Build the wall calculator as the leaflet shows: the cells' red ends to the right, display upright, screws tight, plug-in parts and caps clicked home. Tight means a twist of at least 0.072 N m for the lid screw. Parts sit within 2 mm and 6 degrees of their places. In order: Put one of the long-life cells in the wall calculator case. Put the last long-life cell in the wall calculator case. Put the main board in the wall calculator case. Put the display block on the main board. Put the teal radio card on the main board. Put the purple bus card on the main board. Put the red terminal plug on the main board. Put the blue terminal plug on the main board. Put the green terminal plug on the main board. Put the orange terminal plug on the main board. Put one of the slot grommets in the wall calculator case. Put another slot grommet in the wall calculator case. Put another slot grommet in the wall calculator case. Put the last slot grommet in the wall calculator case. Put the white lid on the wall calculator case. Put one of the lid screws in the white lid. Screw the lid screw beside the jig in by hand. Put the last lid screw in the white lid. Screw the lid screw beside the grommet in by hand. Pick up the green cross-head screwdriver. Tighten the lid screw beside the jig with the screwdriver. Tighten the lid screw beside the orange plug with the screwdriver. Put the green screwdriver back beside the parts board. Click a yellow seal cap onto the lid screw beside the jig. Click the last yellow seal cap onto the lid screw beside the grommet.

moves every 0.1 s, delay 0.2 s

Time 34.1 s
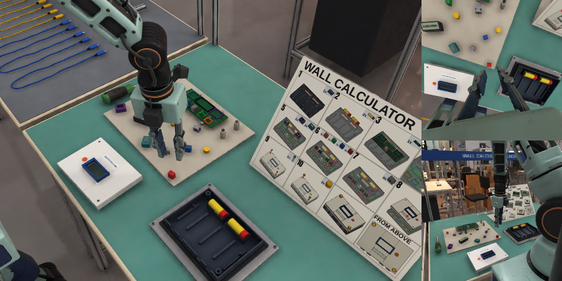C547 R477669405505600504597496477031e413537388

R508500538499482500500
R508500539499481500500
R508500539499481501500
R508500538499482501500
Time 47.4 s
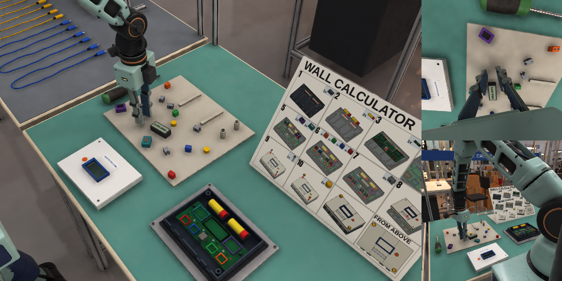C547 R453688453499600500544501590019e413554408

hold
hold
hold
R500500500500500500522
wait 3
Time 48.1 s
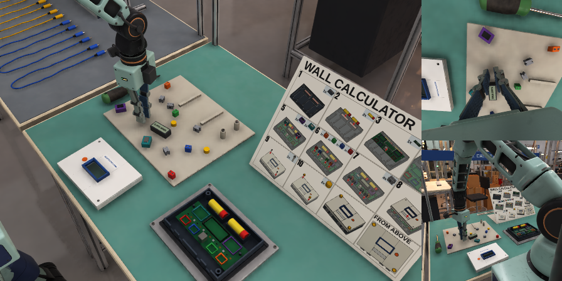C547 R453688453499600500544501590018e413554408

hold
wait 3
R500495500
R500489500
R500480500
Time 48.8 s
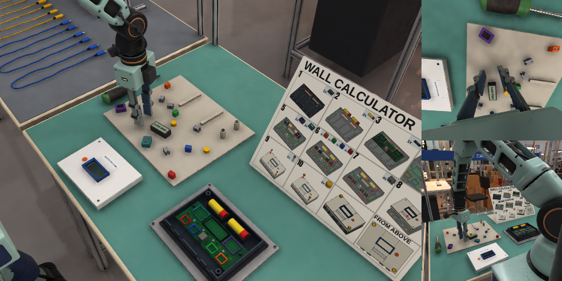C547 R453688453499600500544501590035e413554408

R500474500
R500475500
R499482500
R500494501
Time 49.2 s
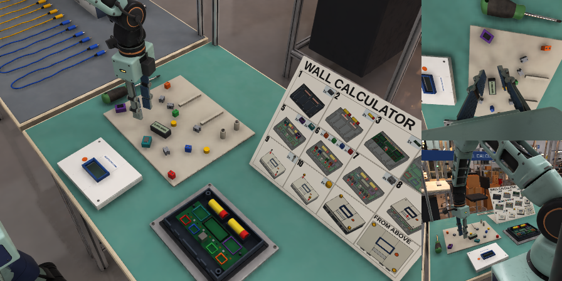C547 R453680453499600500544500590035e411549405

R500502500
R500505500
R500502500
hold
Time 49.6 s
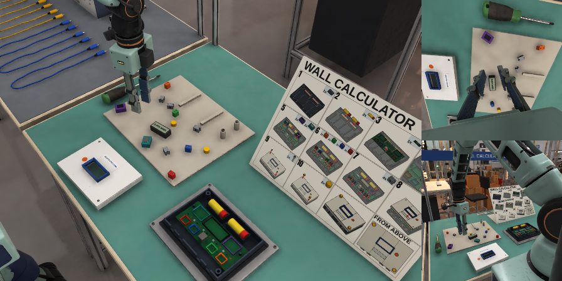C547 R453676453499600500544501590035e410547404

hold
hold
R503497497500502500500
R507493494500504500500
R516493487501507500500
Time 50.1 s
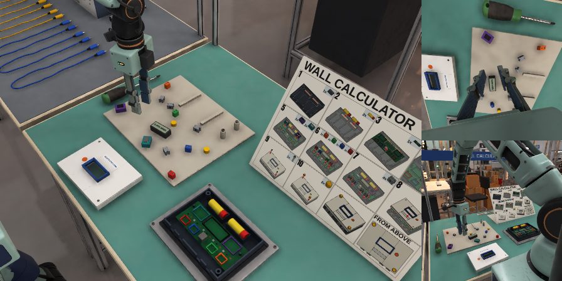C547 R453677453499600500544501590035e410548404

R524497481500510500500
R526500479500511500500
R522502482500510500500
R513505489500506500500
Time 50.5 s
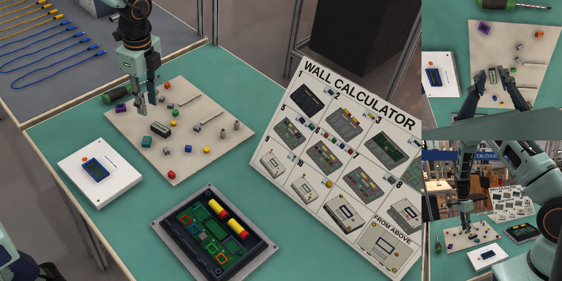C547 R459674448499600500553500585035e413546401

R505507496
R501506500
R500502500
hold
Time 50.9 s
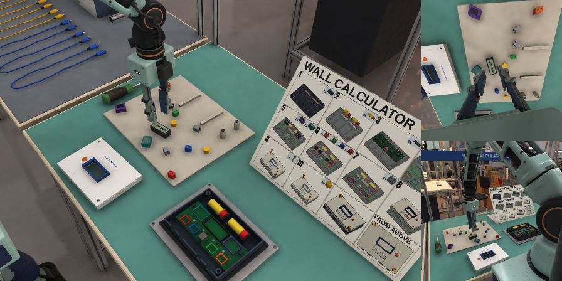C547 R466676442499600500561500579035e416547401

hold
hold
R500507500
R499515500
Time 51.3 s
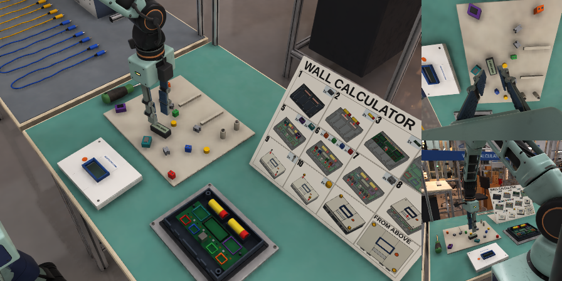C547 R466677442499600500561500580035e416547401

R500522500
R500523499
R500518499
R499511500
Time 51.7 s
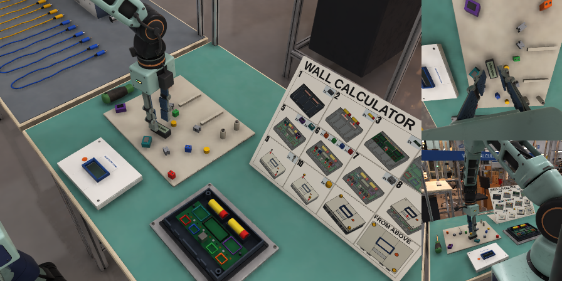C547 R466684442499600500561501580035e418550403

R500505501
hold
hold
R500500499500500500478
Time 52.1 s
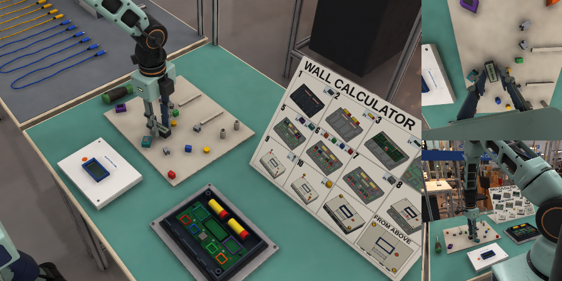C547 R466688442499600500561500580035e420553405

hold
R500500500
hold
hold
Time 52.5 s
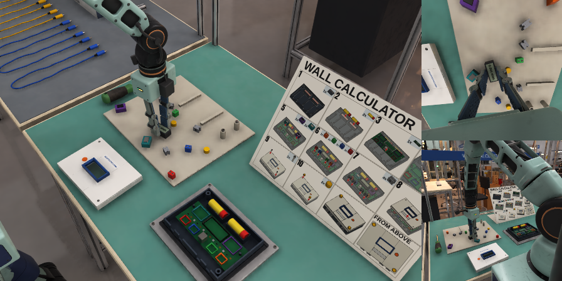C547 R466688442499600500561500580024e420553405

hold
hold
hold
R500493500
R500485499
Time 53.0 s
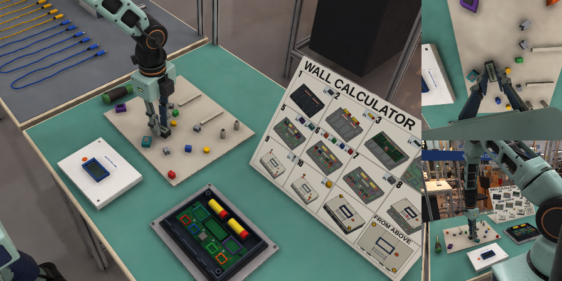C547 R466688442499600500561500580023e420553405

R502473496500501500500
R505465490500502500500
R512468477500503500500
R519479464499503500500
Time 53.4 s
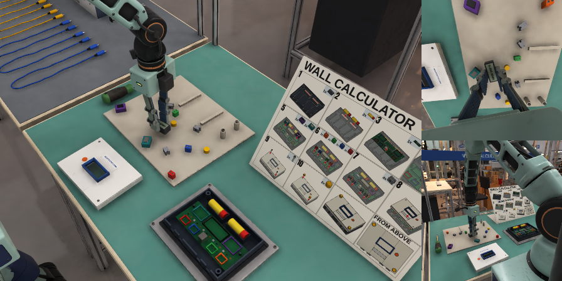C547 R466682442500600500561500579023e418549402

R523489457499503500500
R525496454500504501500
R525499454500504500500
R525500455500504500500
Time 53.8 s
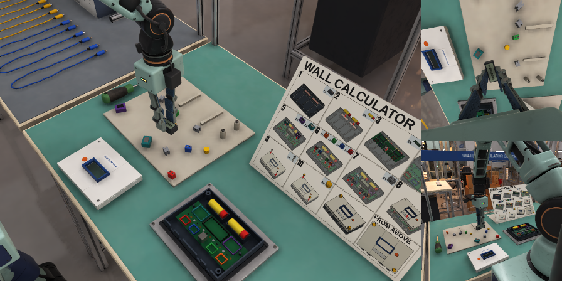C547 R473672428500600500564500577023e418542393

R523500455499503500500
R524500453499503500500
R524500454500504500500
R524500455500504500500
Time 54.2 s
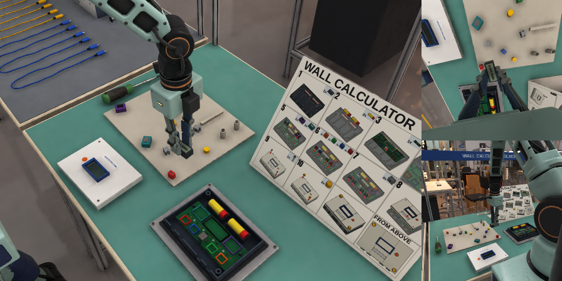C547 R484671408499600501569500573023e425540385

R524500455499503500500
R524501454499503499500
R523505454500504499500
R521509455500504500500
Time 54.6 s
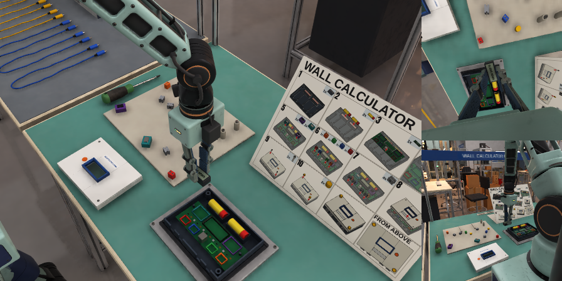C547 R495671388499600500572500569023e432541378

R514515463
R506519474499501499500
R501517485499501499500
R499512493
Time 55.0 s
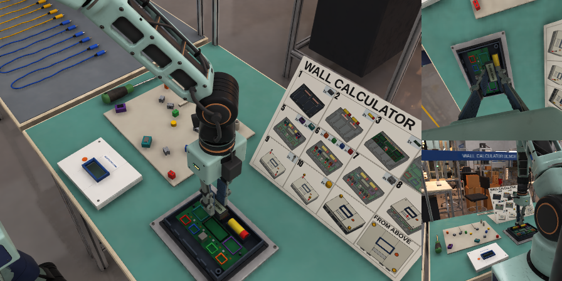C547 R503675370499600501575500566023e441544371

R499506497
hold
hold
hold
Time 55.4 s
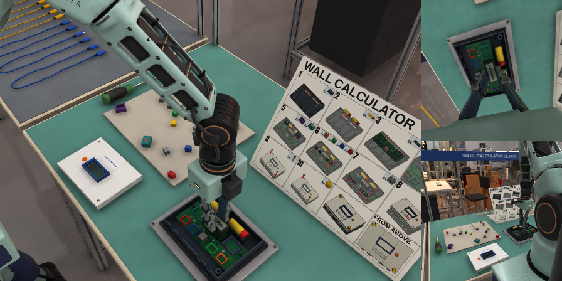C547 R503681365500600500576500565023e444546370

hold
R500503499
R500507497500500501500
R500508498
R500507499
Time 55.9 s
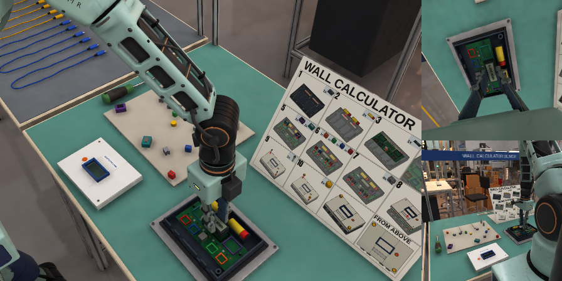C547 R503682365499600500576500565023e444546370

R500505500
R500504500
R500504500
hold
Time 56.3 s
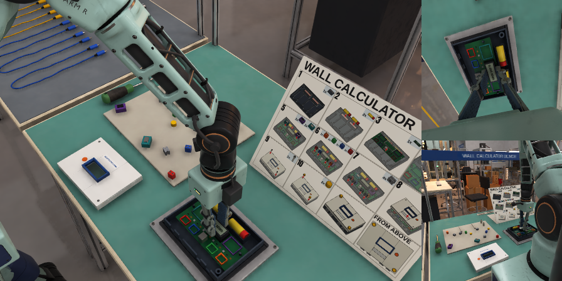C547 R503684365499600500576501565023e446548369

hold
R500500500
R500497500
hold
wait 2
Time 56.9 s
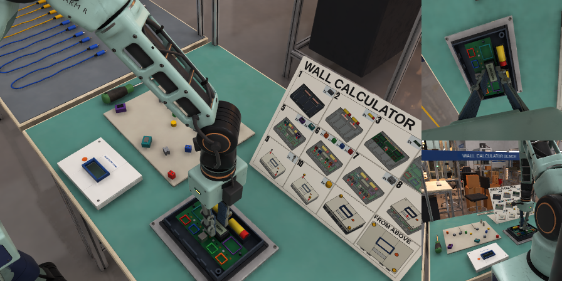C547 R503683365499600500576501565023e446548369

hold
R500499500
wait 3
R500503500
R500506500
R500505500
hold
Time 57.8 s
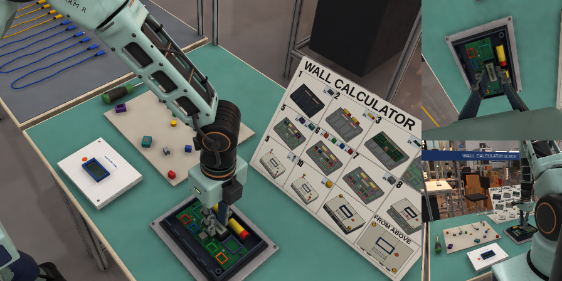C547 R503683365499600500576501565023e446548370

R500502501
R500500501500500500514
R500500501500500500506
R500500500
hold
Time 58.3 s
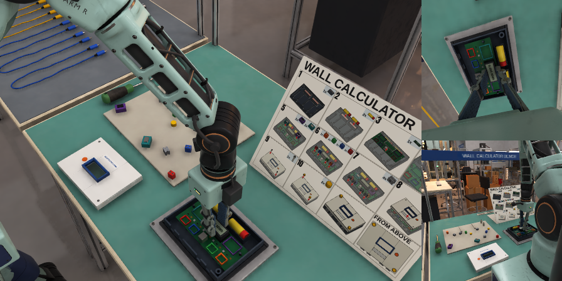C547 R503684365499600500576501565023e446548369

R500499500
R500492500
R499484502500501500504
R492479512500505500500
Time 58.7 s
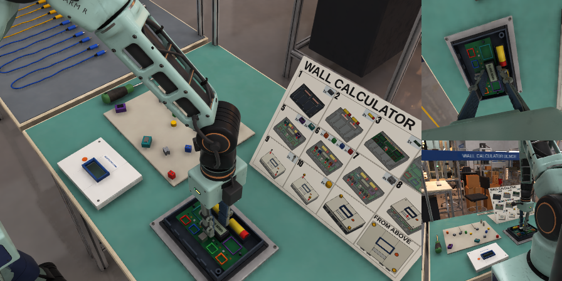C547 R503683365499600500576501565029e446548370

R484479523500509500500
R477485534500512500500
R473493539500514500500
R472498543500515501500
